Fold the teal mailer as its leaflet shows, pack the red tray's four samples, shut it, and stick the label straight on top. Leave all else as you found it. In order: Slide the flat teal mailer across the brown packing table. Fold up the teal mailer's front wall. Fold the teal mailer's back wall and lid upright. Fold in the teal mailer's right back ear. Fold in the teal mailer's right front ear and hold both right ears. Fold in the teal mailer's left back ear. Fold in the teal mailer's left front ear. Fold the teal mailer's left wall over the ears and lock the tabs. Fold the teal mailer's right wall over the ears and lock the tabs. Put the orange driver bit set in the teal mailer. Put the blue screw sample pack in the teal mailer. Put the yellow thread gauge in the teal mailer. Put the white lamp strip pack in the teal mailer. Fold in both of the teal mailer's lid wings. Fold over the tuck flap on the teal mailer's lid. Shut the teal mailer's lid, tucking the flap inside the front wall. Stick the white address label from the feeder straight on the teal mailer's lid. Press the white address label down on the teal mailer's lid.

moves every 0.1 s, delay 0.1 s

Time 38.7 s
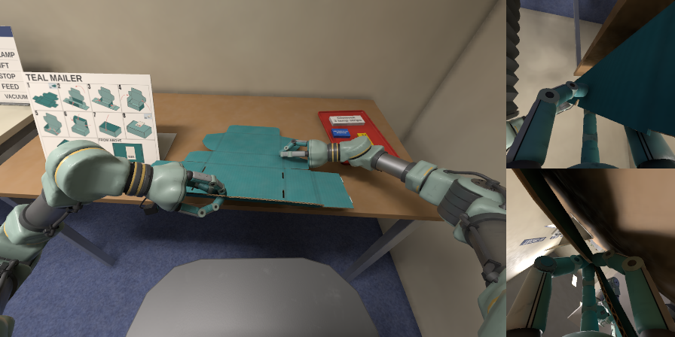C547 R526621378407527524486533407000t500491641i508504642m494500639e607584302 L482596318577560523450535579000t500505645i510494644m496496646e384599282 E499547

R504489512524499502500i477487481 L503541505506504499500
R504485514524499501500 L505537509507502499500
R504480517524498501500 L507533512509500500500
R503477518524497500500 L508529515509498500500
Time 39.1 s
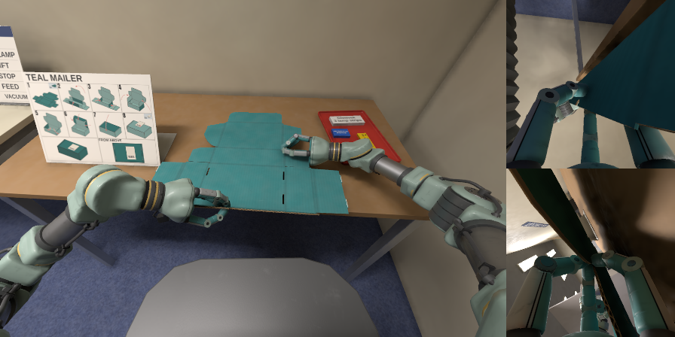C547 R528617384406517529486560421000t500491641i507504641m494500639e605589302 L484611321579557524453530583000t500505645i510494644m496497646e385608272 E499547

R503475520524496500500 L509526519509497500500
R503475520523496500500 L510524521509497499500
R502476519523495500500 L511521522508497500500
R502477517523494500500 L511519521507497500500
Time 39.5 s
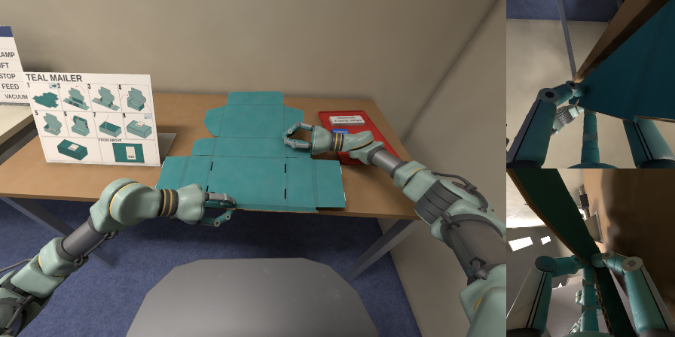C547 R529609391404509528490579439000t500491641i507504641m494500639e598588306 L487620328578553532451522584000t500505645i510495644m496497646e389614269 E499547

R501481512524494499500 L509514517505497500500
R501485505523494499500 L507512511504498500500
R501490498523495498500 L505507504503498500500
R501494493523495498500 L503504499
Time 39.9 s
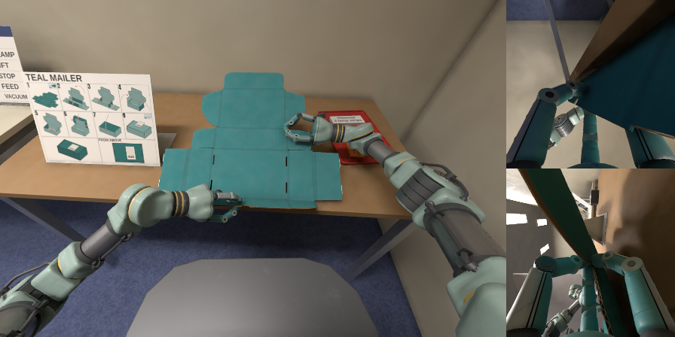C547 R529605394403504523494591459000t500491641i507505641m494499639e592586311 L490624333578551537449518584000t500505645i510494644m496496646e393617269 E499547

R501499490523495497500 L502501497
R500502488523493496500 L502501496
R499506486522492494500t500518489i477485481m522492484 L502500496499500501500
R497508484521491493500 L502500497498500501500
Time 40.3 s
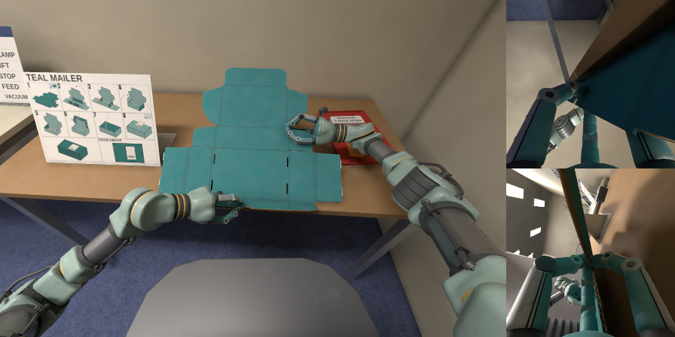C547 R530604392402502517500599487000t500491642i506504641m494498639e589586312 L490624332577550538448516584000t500504645i510494644m496496646e393619267 E499547

R497512483521491492500 L502499497497500501500
R496514481520491491500m522494484 L502499499496500501500
R495516480520490489500i476487481 L503498500495500501500
R495517478520491488500 L503499501494500501500
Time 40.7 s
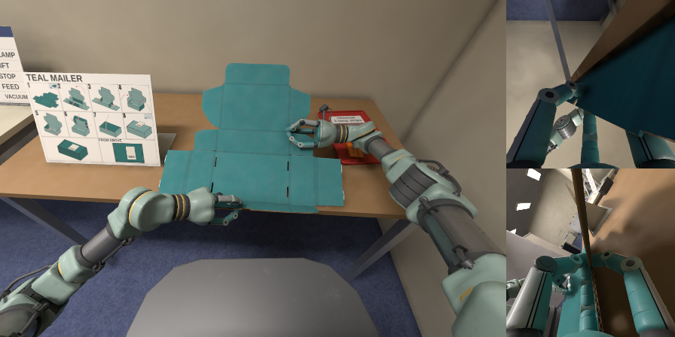C547 R531607387401508510509599511000t500490643i507503641m494497639e589585313 L490624331577552536448519583000t500504645i510494644m496496646e393618269 E499547

R494516477520491488500 L504498501494500501500
R495513476520493488500 L504498500493500501500
R496510474520494489500 L504498498494501501500
R497507473521496490500i476486480 L503498497494501501500
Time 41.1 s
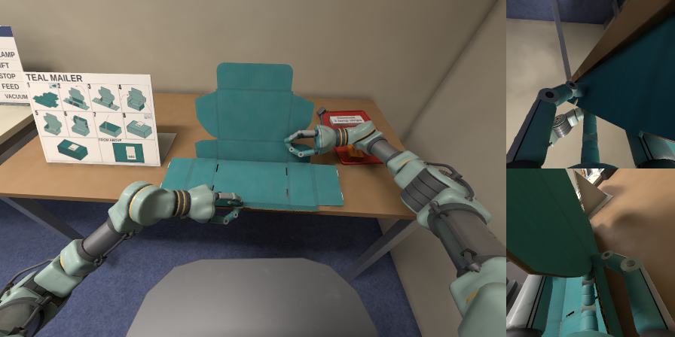C547 R530611382402518505519593532000t500491642i507503641m494498640e594585310 L490623331577555533447524582000t500504645i510494644m496496646e394617271 E499547

R497504471522498491500m522492483 L502498495494501500500
R496502470523499492500 L501497493494500500500
R496501468523500493500e533504473 L501497493494500500500
R495501468523500494500 L501497492495500501500
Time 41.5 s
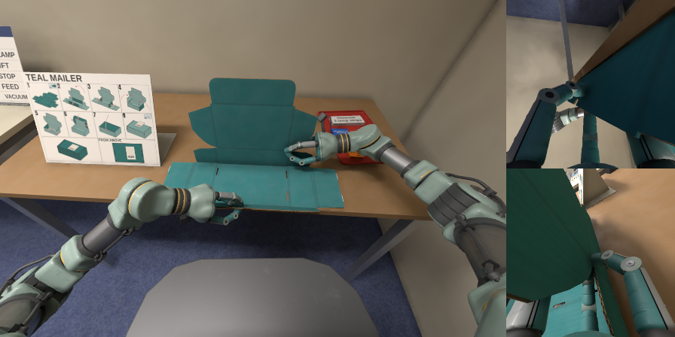C547 R529613373404526509527579555000t500491642i507504642m495499640e605588302 L490622329577557530448529580000t500504645i510494644m496496646e394616272 E499547

R496502468523500495500 L501498492496500501500
R495504469523500495500 L500498491497500501500
R496505470523501496500 L500498491497501500500
R495507471523501496500 L500498491
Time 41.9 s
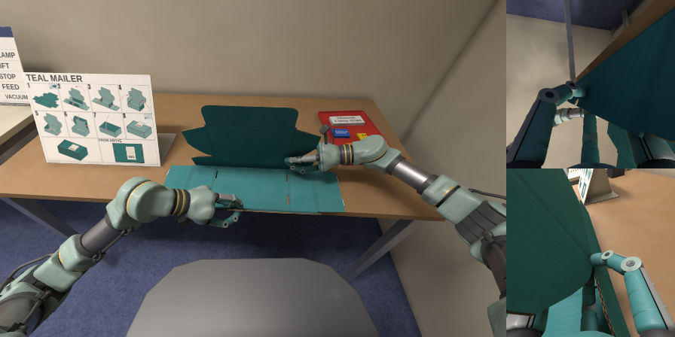C547 R529615363406529518532557575000t500491642i507504642m495499640e617590290 L490622326576559527447532578000t500504645i510494644m496496646e393616273 E499547

R496508472523501497500 L501499492498501500500
R496509473523500498500 L501499492
R496510474523500498500 L501499493
R496510476521500498500 L500499492
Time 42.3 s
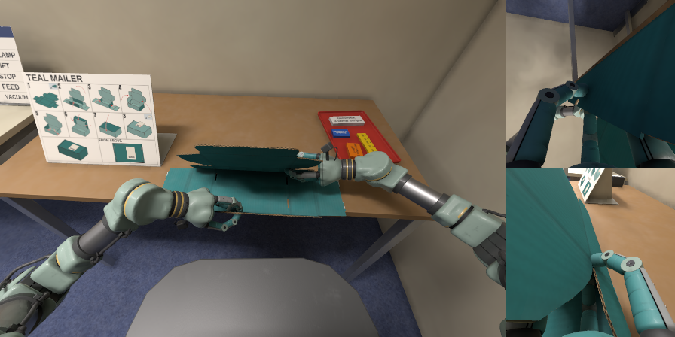C547 R528617356407526526534534588000t500491642i507504642m495499640e621595281 L490622324576559526447534578000t500505645i510494644m496496646e393616272 E499547

R496505483509500500500 L500499492
R497498492494499502500 L500499491499500500500
R497492500482499503500 L501499492498500500500
R497489504477499503500 L501499492
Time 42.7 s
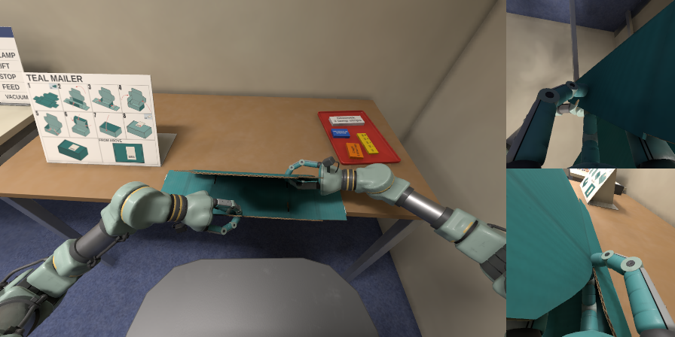C547 R528618352407524527534530589000t500491642i507504642m495499640e622597278 L490622322576559526447534578000t500505645i510494644m496496646e392616271 E499547

R498490505476499503500 L501498492498500500500
R498490506476499503500 L500498493
R499491508476499504500 L500498494498501500500
R499492510476499504500 L500498496
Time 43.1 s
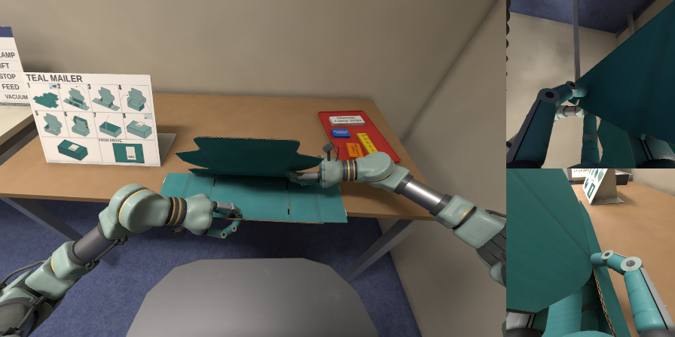C547 R528616354405526519531553579000t500491642i507504642m495499640e621593282 L490622319576560525447536577000t500505645i510494644m496496646e392616270 E499547

R499494512476499504500 L501498497498501500500
R499495514476500504500
R499495515476500505500 L501498499498500500500
R499497515476500505500
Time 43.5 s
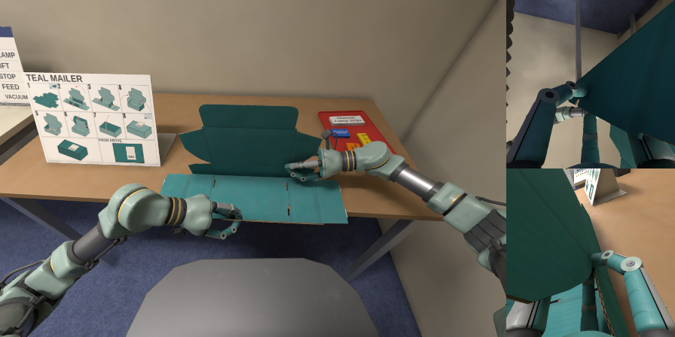C547 R528614359404525511527573563000t500491642i507504642m495499640e618591289 L490622319576561523447537577000t500505645i510494644m496496646e392616271 E499547

R499498516476501505500 L500498500498500500500
R500499516476502505500
R500500516476502504500 L500498501498500500500
R500501516476503504500 L500498500498501501500
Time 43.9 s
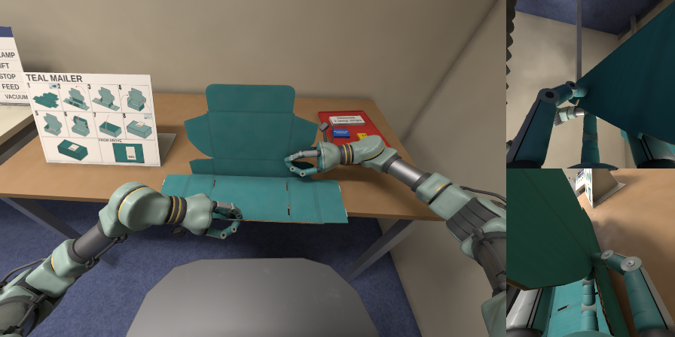C547 R529614365402521505522590538000t500491642i507503642m495499640e611590296 L490621319576561522447539576000t500504645i510494644m496496646e392615271 E499547

R500502516477503504500 L500498501497501501500
R500504516477504504500
R500504516477504504500i475486479 L501499501497500500500
R500503515478504504500
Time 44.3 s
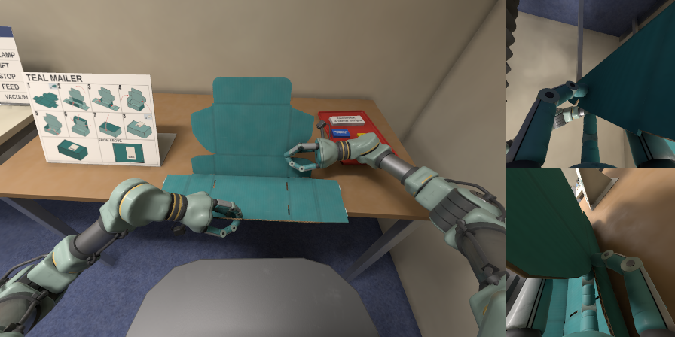C547 R529615370402518503519597515000t500491642i507503642m494499640e606590300 L490621319576562520447540575000t500504645i510494644m496496646e392615273 E499547

R500501510485502503500 L500499500498500500500
R500500505492501501500 L500499499
hold
hold
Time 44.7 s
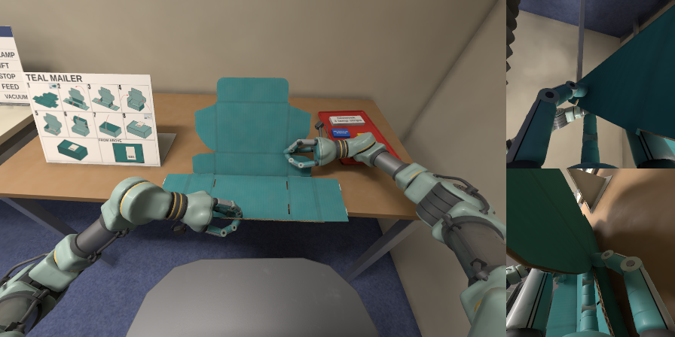C547 R529616373401516502516599498000t500491643i507503642m494499640e601589304 L490621320576562519447542574000t500505645i510494644m496496646e393615273 E499547

R499498498500501500500
hold
hold
hold
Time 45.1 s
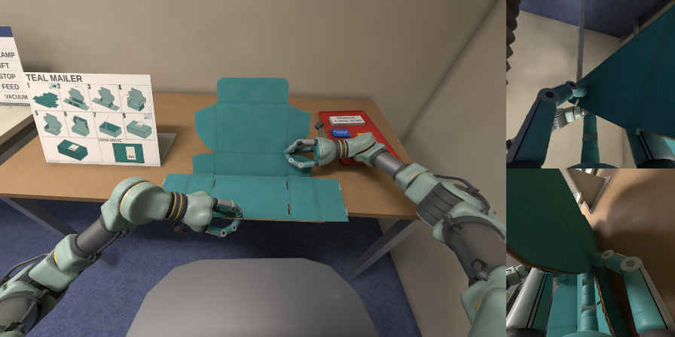C547 R529616373401516503516599498000t500491643i507503642m494499640e601589304 L490621319576562519447542574000t500505645i510494644m496496646e392615273 E499547

R500500498500501500500 L500498502493501501500
R501501496 L500498506485501501500
R501502495500502500500 L500498509479502501500
R501502495e504500498 L500498510477502501500
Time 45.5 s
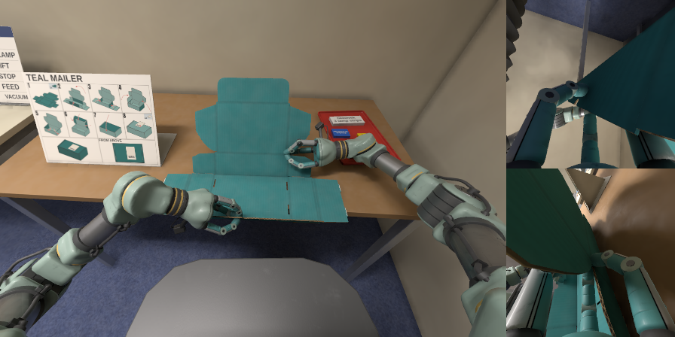C547 R529616373401516504516599498000t500491643i507503642m494499640e602590303 L490621321576565511447550568000t500504645i510494644m496496646e394613278 E499547

R500501495 L500498510477502501500
R500502495500501500500t500514491i480489485m517494487 L499498510479502502500
Rt500505497i493496496m506498496 L500499507485501501500
Rt500499500i500501500m499500500 L500500504492501501500
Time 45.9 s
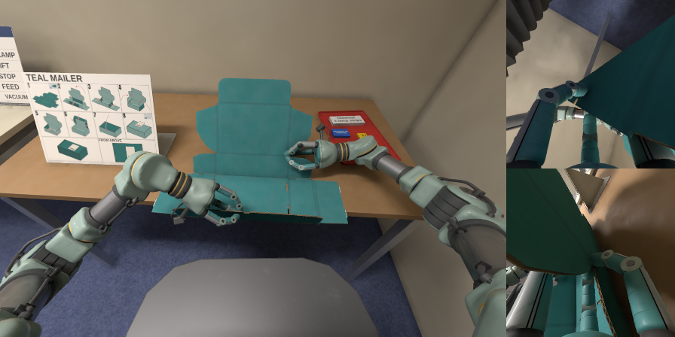C547 R530617372401516505516599498000t500491643i508503642m495499640e603590302 L490620323575566495448563557000t500504645i510494644m496496646e396610284 E499547

Rt500498500i501501500m498501500
Rt500497500i502502500m497502500
Rt500496500i502502500m497502500
Rt500489502i509507502m490508504
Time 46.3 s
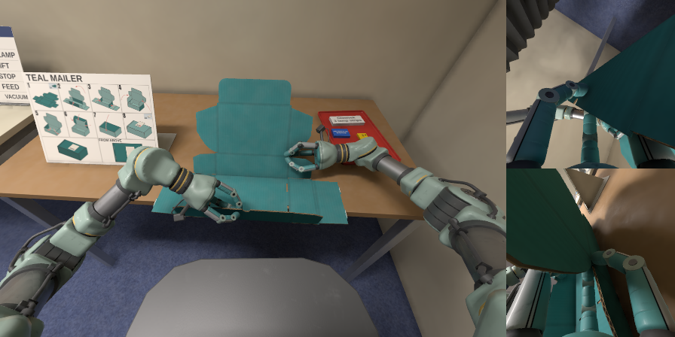C547 R530617371401516505515599497006t500487643i511504643m492500640e604590302 L490620324575566492448566554000t500504645i510494644m496496646e397609286 E499547

Rt500489503i512508503m489509505
Rt500491503i509507503m489509505
Rm493506503
Rt500498501m496504502
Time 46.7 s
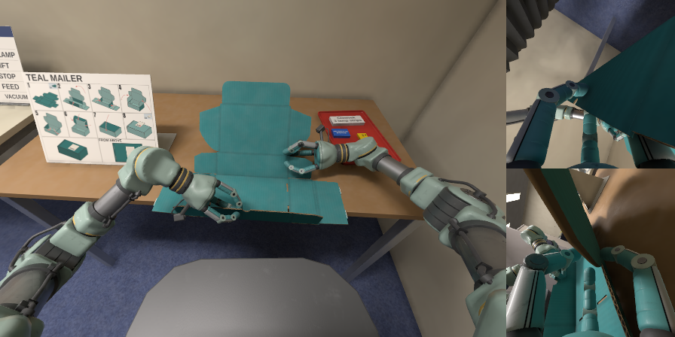C547 R529617371401516505515599497032t500476646i521513646m480510645e604590302 L490620324575566492448566554000t500504645i510494644m496496646e398609286 E499547

Ri501500501
Rt500499500i501500501
Rm499501500
hold
